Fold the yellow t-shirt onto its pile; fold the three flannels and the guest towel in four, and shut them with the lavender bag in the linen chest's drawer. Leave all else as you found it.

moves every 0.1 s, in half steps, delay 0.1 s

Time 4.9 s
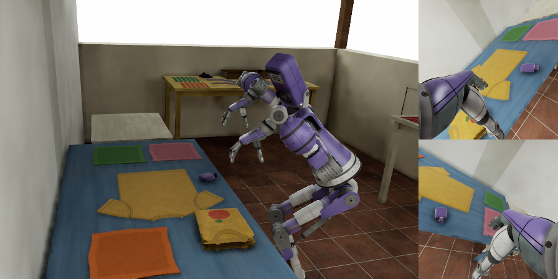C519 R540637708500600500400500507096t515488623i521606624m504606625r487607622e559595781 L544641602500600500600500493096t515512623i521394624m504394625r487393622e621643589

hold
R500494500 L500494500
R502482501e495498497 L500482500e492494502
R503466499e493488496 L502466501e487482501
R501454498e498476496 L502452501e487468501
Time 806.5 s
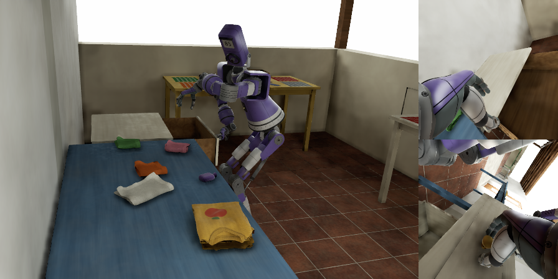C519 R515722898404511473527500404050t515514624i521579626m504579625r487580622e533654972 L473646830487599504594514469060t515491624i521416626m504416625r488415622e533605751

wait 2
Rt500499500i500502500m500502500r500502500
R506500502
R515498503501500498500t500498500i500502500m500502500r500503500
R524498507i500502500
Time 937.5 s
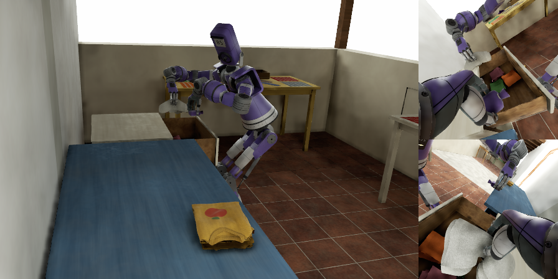C519 R450656891500600500526500403015t510533624i520563626m504565626r488564621e484623971 L488651815500600500541500409046t515483624i521422625m504422625r488423622e551619746

hold
hold
R511504495
R522508486
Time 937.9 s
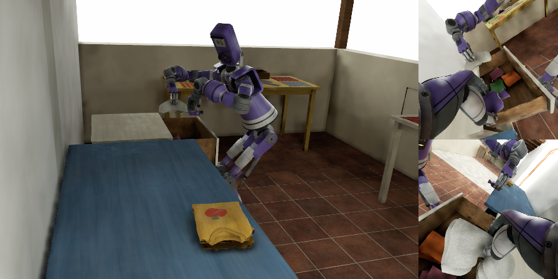C519 R450656891500600500526500403015t510533624i520563626m504565626r488564621e484623971 L488651815500600500541500409046t515483624i521422625m504422625r488423622e551619746

R533514479
R544520474
R550526468
R551530467500502500500
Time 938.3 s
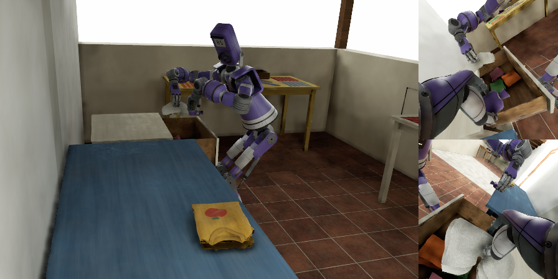C519 R458660887500600500526500403015t510533624i520563626m504565626r488564621e485625971 L488651815500600500541500409046t515483624i521422625m504422625r488423622e551619746

R548534464
R544536467
R539538466
R532542466
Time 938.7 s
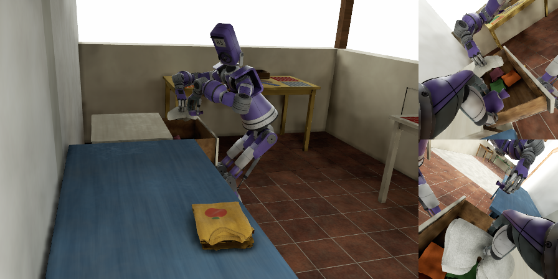C519 R466666880500600500525500403015t510533624i520563626m504565626r488564621e485628970 L488651815500600499541500409046t515483624i521422625m504422625r488423622e551619746

R526546464
R523548465
R522552467
R520556466e493528474
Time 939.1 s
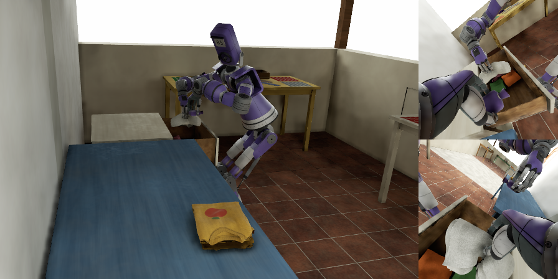C519 R473677872500600500526500403015t510533624i520563626m504565626r488564621e483636965 L488651815500600499541500409046t515483624i521422625m504422625r488423622e551619746

R519558467
R517562471
R514564476
R509562479
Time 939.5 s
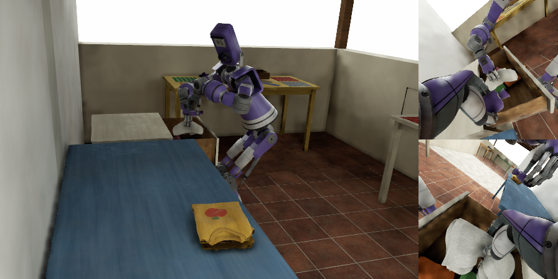C519 R477690865500600500526500403015t510533624i520563626m504565626r488564621e483643959 L488651815500600499541500409046t515483624i521422625m504422625r488423622e551619746

R506560484
R505564489
R503564492
R499564494
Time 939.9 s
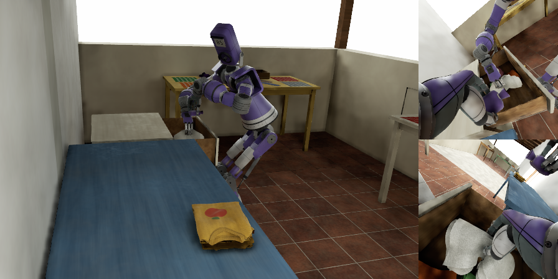C519 R478704862500600500526500403015t510533624i520563626m504565626r488564621e485649956 L488651815500600499541500409046t515483624i521422625m504422625r488423622e551619746

R499556494
R500548493
R502538487
R501530484
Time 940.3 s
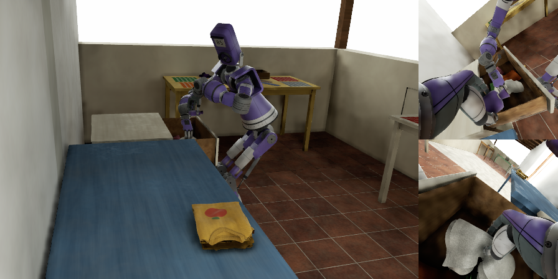C519 R478715860500600500526500403015t510533624i520563626m504565626r488564621e487654953 L488651815500600499541500409046t515483624i521422625m504422625r488423622e551619746

R503522478
R505520474
R506516473
R505512474
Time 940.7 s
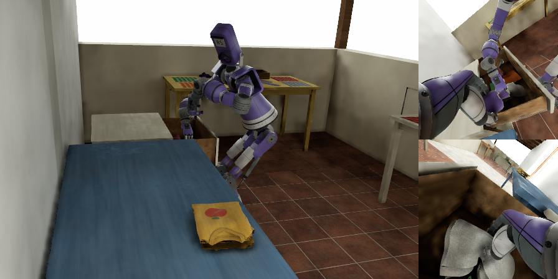C519 R478720856500600500526500403015t510533624i520563626m504565626r488564621e486657949 L488651815500600499541500409046t515483624i521422625m504422625r488423622e551619746

R506510473
R506510473
R508508474
R507504476e493504478
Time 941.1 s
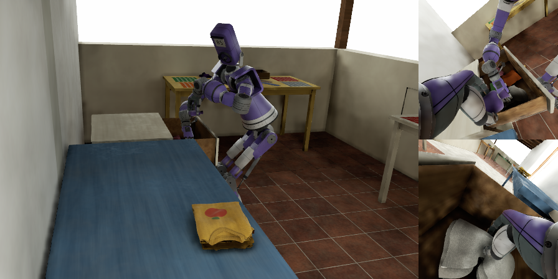C519 R479722850500600500526500403015t510533624i520563626m504565626r488564621e486659944 L488651815500600499541500409046t515483624i521422625m504422625r488423622e551619746

R505502482
R503500485
hold
hold
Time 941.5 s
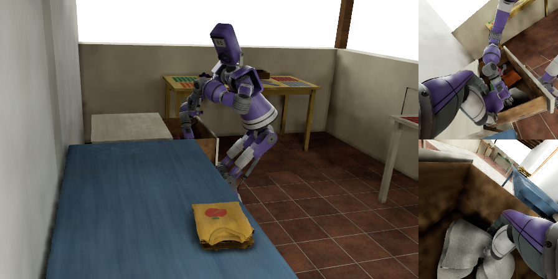C519 R481723846500600500525500403015t510533624i520563626m504565626r488564621e485660940 L488651815500600499541500409046t515483624i521422625m504422625r488423622e551619746

hold
R500500500
hold
R500506500
R501510503
R501512503
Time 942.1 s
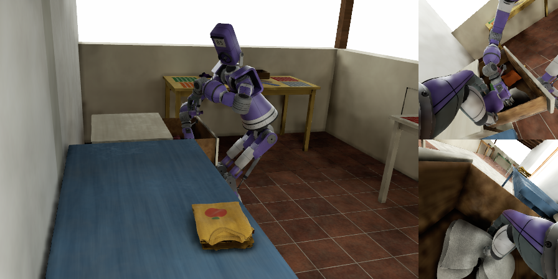C519 R481724846500600500526500403015t510533624i520563626m504565626r488564621e486661940 L488651815500600500541500409046t515483624i521422625m504422625r488423622e551619746

R501510503
R499510502
R499512502
R501512503
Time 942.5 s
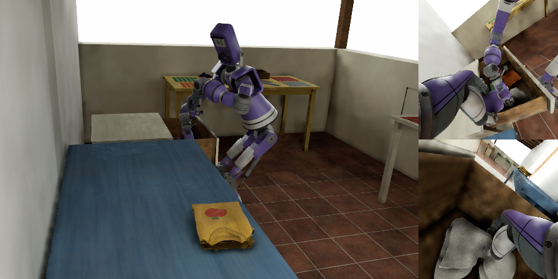C519 R480726847500600500525500403015t510533624i520563626m504565626r488564621e486661940 L488651815500600500541500409046t515483624i521422625m504422625r488423622e551619746

R501512503
R498512503
R499512502 Li501506499m499505498
R499512502
